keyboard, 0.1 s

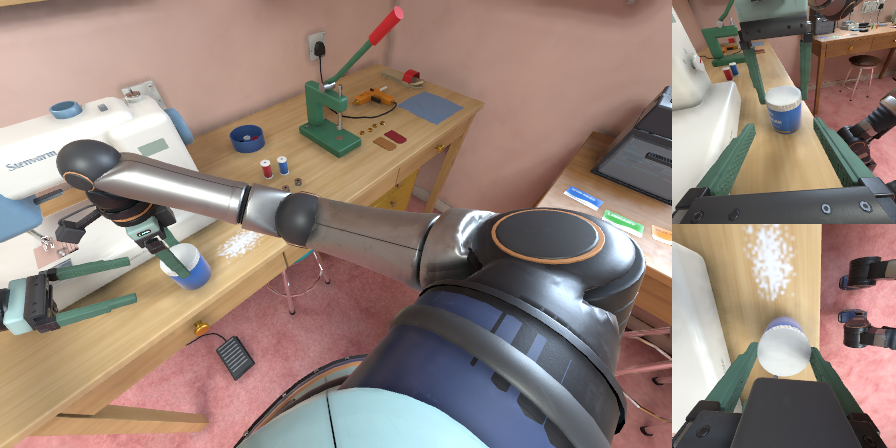R -317 444 268, 1 100 -1, 56 -2 -83, 68. L -395 439 217, 77 36 52, 56 0 -83, 80. Camera 1283, 0 78 62, 100 0 0

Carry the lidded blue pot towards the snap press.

R> d5 r8 w7 q1 l1 x10
